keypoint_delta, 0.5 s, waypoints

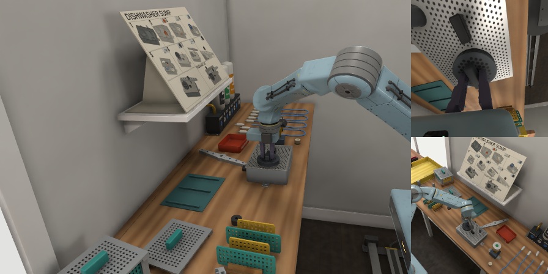R 179 484 989, 1 100 1, 89 -1 -46, 21. Camera 572, -3 37 93, 100 9 0

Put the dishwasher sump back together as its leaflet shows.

R491470512472501520536500503
